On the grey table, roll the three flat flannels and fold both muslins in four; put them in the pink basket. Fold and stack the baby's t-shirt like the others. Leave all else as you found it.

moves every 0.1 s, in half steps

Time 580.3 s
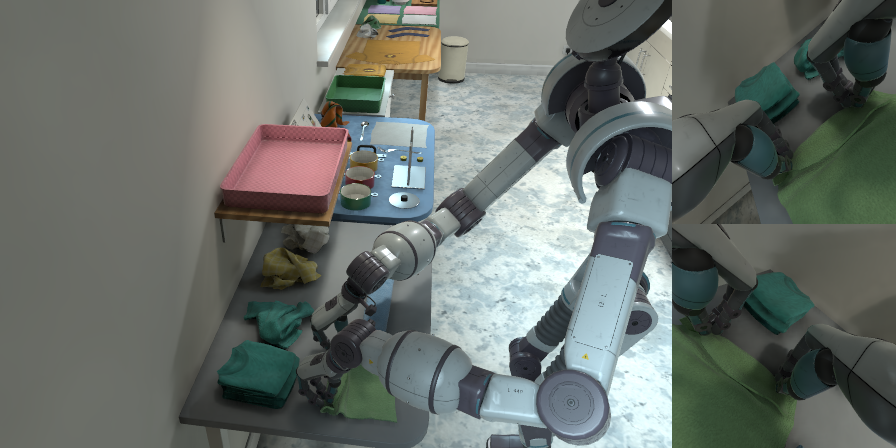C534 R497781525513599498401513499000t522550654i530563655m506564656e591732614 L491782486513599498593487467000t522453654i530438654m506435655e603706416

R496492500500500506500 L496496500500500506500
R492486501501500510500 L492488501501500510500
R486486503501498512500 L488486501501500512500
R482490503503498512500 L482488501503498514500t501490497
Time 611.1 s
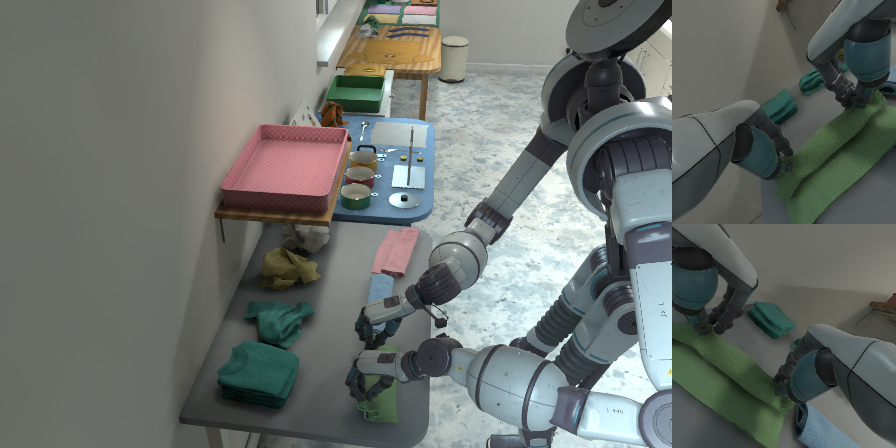C534 R522774522471596504404471497000t522545655i530562655m506562655e617746623 L516774483472596504591528469000t522454654i531434655m506436655e644703403

R532498496506500528500 L532498496504500528500
R530500494506500526500 L532500496502500526500
R530500494504500522500e521506509 L532502496502500522500
R528504496503500520500 L528504496503500520500
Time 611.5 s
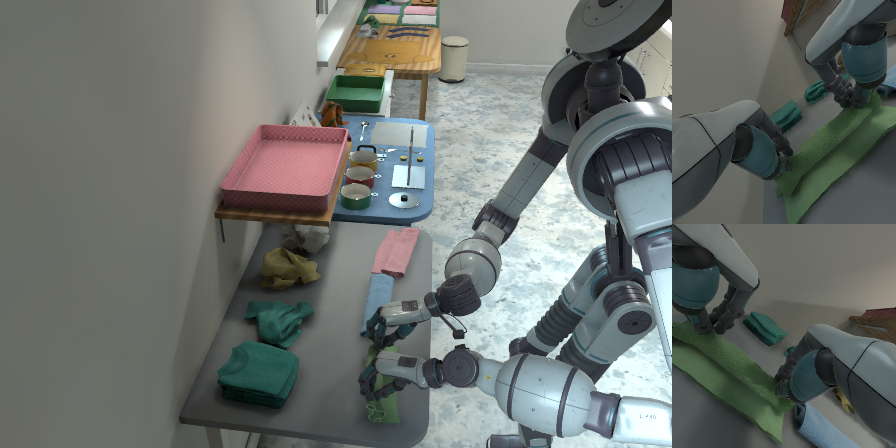C534 R527773521455589507411455496000t522545655i530562655m506562655e622748625 L522773483456589507584544470000t522454654i531433656m506436655e663712411

R526504496503500518500 L526504494503500520500
R518504497503500512500 L518504497
hold
hold
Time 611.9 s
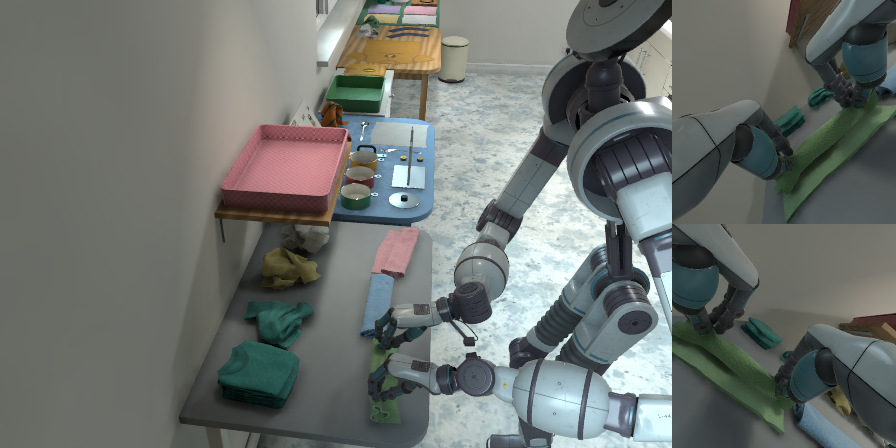C534 R531773521447585508415448495000t522545655i530562655m506562655e625749626 L525773482448585508580552470000t522453654i531433656m506436655e673716417

L500504500500498500500
R500502500 L500502500
L502500500
hold
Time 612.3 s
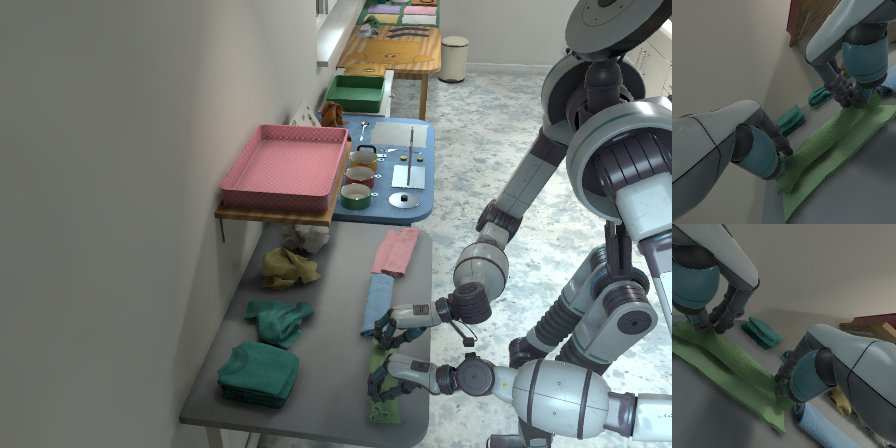C534 R531773521448585508415448495000t522545655i530562655m506562655e625749626 L525773482448585507580552471000t522453654i531433656m506436655e674717418

hold
R510504499500500506500 L510504499500500506500
R520506497501500512500 L520506497501500512500
R530510496503500516500 L530510496503500514500
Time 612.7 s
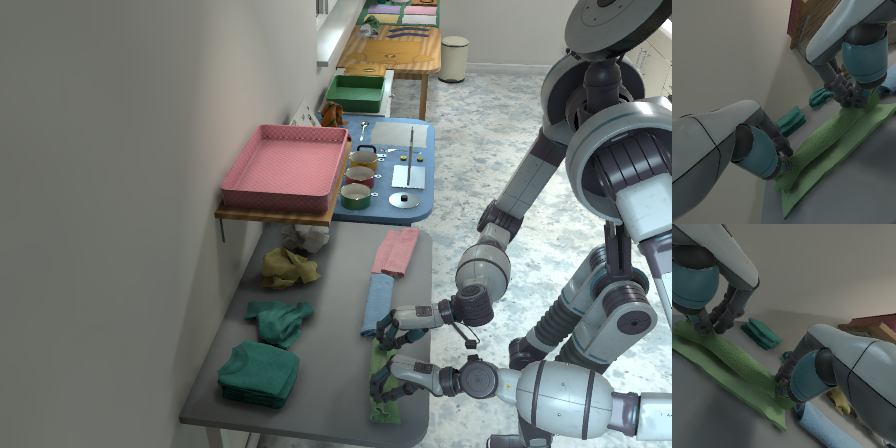C534 R532774520445583508417445495000t522545655i530562655m506562655e627749626 L527774482445583508578555471000t522453654i531433656m506436655e679719422

R528506496503500516500 L528506496503500514500
R524508496 L526510496501500510500
R518508497500500504500 L518510497
R514508497500500504500e504500504 L516510497500500504500
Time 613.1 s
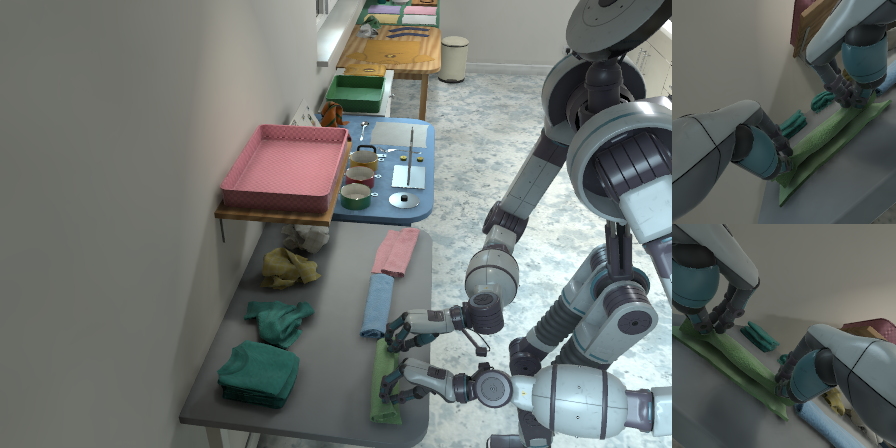C534 R537775520439579509421439494000t522545655i530562655m506562655e631750626 L532775481439579509574561472000t522453654i531433656m506436655e688722430

R514508497500500502500 L514508497
R512506499500500494500 L512506499500500496500
R508504499499500488500 L508502499499500488500
R504504500497500484500 L504502500497500482500
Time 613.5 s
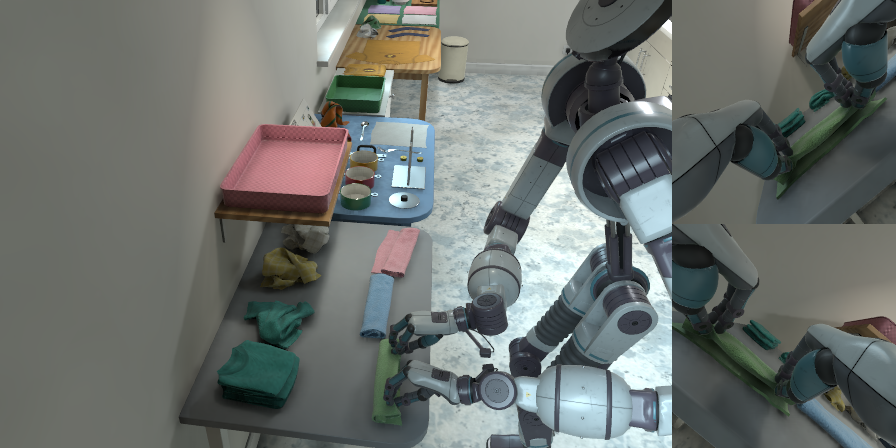C534 R540776519441580509419441494000t522545655i530562655m506562655e631750626 L534776481441580509576559472000t522453654i531433656m506436655e689721429

R504504498497500482500 L504504498497500482500
R504502500497500482500 L502504500497500482500
R504500500497500482500 L502500500499500482500e454458439
R502500500499500482500 L500498500499500482500
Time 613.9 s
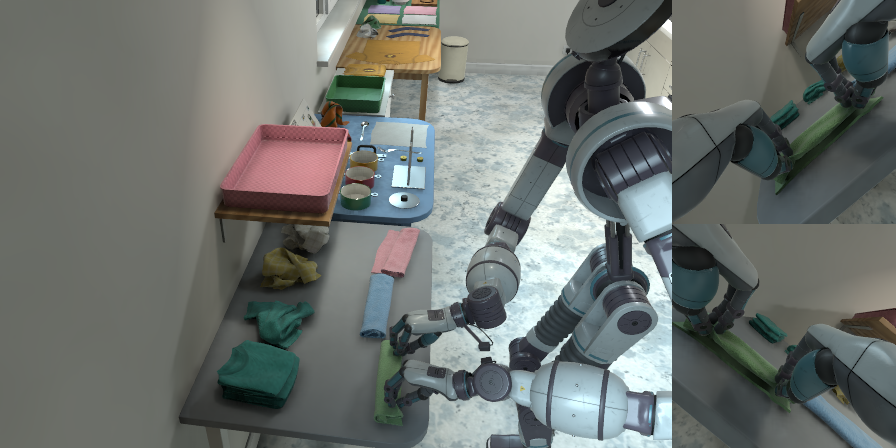C534 R541777519451587507413451495000t522545655i530562655m506562655e632751625 L535777481451587507582549471000t522453654i531433656m506436655e681713418

R500500500499500484500 L502500498497500484500
R500500498499500490500 L500500500497500490500
hold
hold
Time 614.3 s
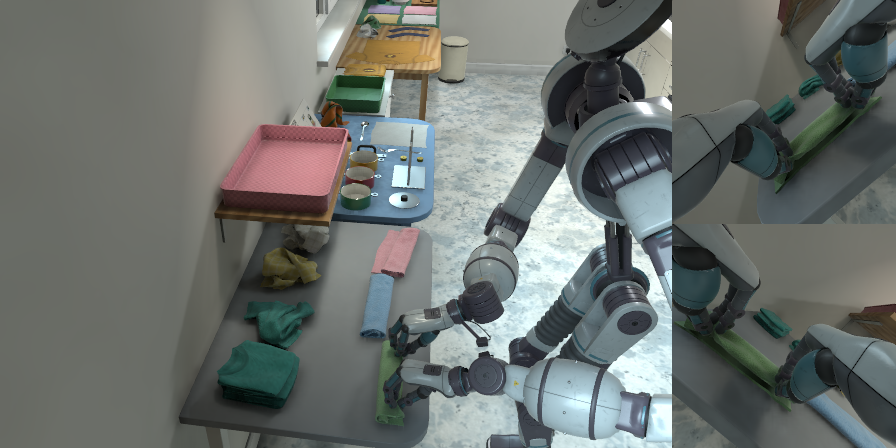C534 R541777519458591507409458496000t522545655i530562655m506562655e631751624 L536778481458591506586542470000t522453654i531433656m506436655e675709411

hold
R504500500500500498500 L504500498500500498500
R508500499e498498504 L508500497
R512498499498500498500 L512500497500500498500
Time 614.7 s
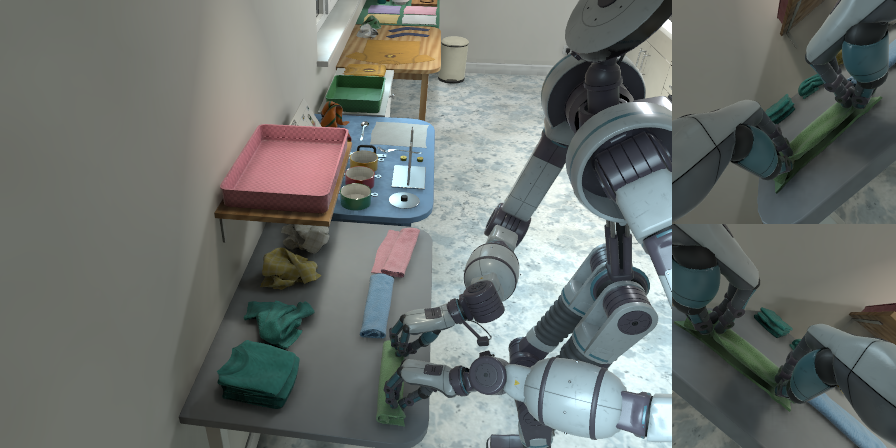C534 R542777519459591507409459496000t522545655i530562655m506562655e632751624 L536778480459591506586541470000t522453654i531433656m506436655e675708411

R512498499 L512500499500500498500
R508500499500500498500 L508500499
hold
L500500500
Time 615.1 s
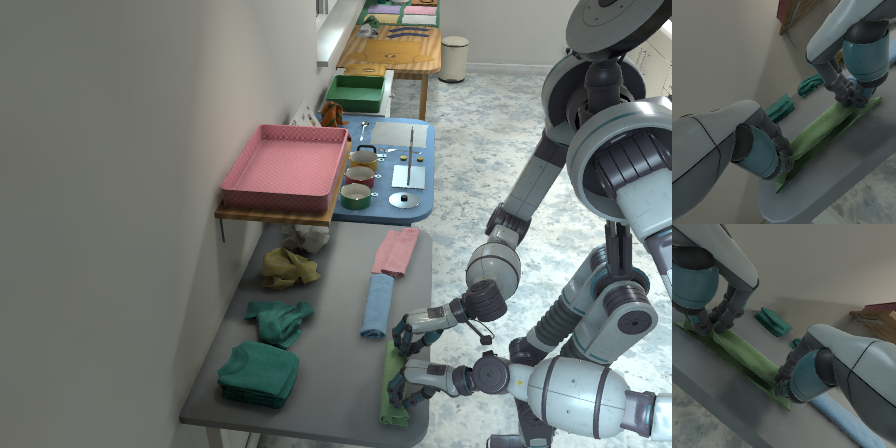C534 R544777519460591506409460496000t522545655i530562655m506562655e632751625 L538778480460591506587540470000t522454654i531433655m506436655e676707410

hold
Ri499498499m500496498
Rt500509497i499501500m500501499 Lt500493498i499504498m500499499
Rt500500498i500509500m500510499 Lt500502499i499495499m500492500
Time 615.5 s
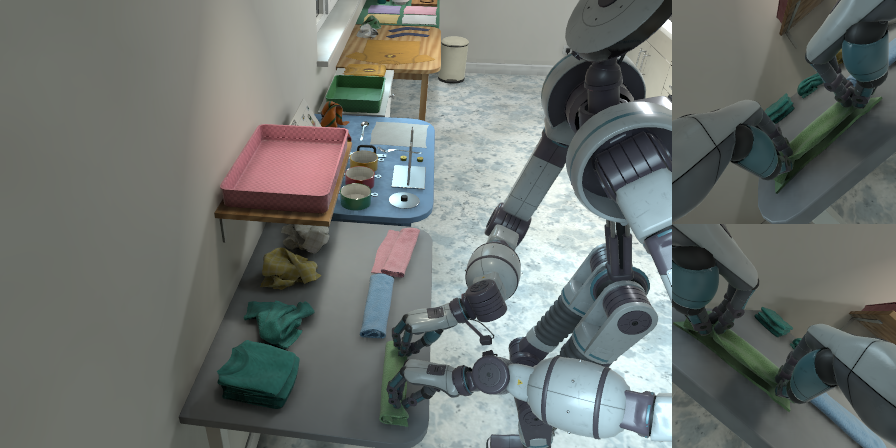C534 R543777519460591506409460496000t521545654i529563655m506564655e632751625 L538778480460591506587540470000t521453654i530432655m506434654e676707410

Rt500494499i500515500m500513500 Lt500508500i499486501m500487500
Rt500491499i500515500m500514500 Lt500510500i500489499m500488500
Rt500493500i500510499m500508500 Lm500494500
Ri500503500 Lt500503500i500499499
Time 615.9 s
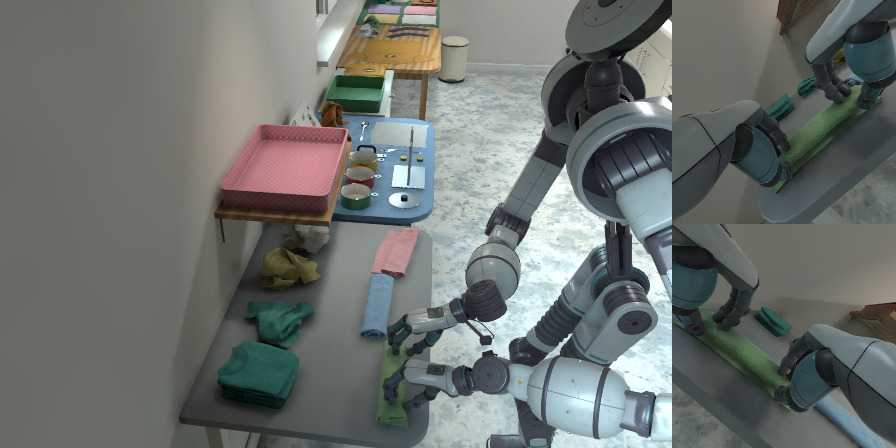C534 R543777519460591506409460496020t521538653i530579654m506578654e632751625 L538778480460591506587540470020t521462653i530421654m506422654e676707410

hold
Ri500499500 Li500501500
hold
Lt500499500
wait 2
R504498500499500492500 L502498500499500492500
R508498497497500484500 L506496500499500484500
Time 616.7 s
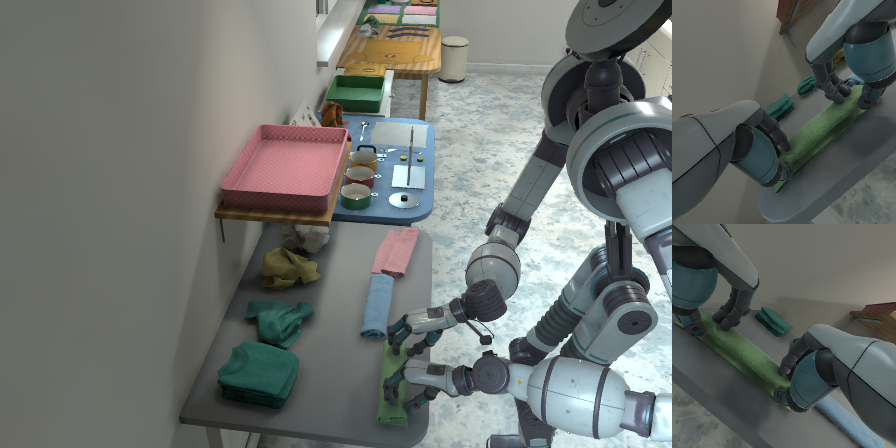C534 R544777519461592506408461496021t521537653i530578654m506579654e632751624 L539778480461592506587539470020t521462654i530422654m506422654e675706409

R508496497497500480500 L508494497497500480500
R508496497497500480500 L508496497497500480500
R506494500497500480500 L506496500496500478500
R504494500496500478500 L502494502496500478500
